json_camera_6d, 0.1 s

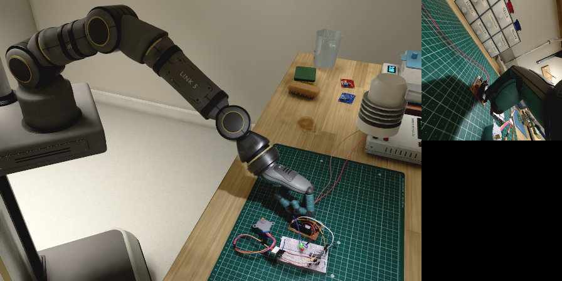R 165 148 720, 15 95 27, 83 3 -56, 0, tips 18 37 68, 14 40 105, 5 37 63. Camera 559, 0 -82 -58
{"arm": {"position": [0.165, 0.148, 0.720], "rotation": [0.540, -0.309, 0.783, 0.829, 0.033, -0.558], "gripper": 0.000, "thumb": [0.018, 0.037, 0.068], "index": [0.014, 0.040, 0.105], "middle": [0.005, 0.037, 0.063]}}

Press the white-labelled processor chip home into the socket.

{"arm": {"position": [0.166, 0.147, 0.720], "rotation": [0.540, -0.309, 0.783, 0.829, 0.033, -0.559], "gripper": 0.000, "thumb": [0.018, 0.037, 0.068], "index": [0.014, 0.040, 0.105], "middle": [0.005, 0.037, 0.063]}}
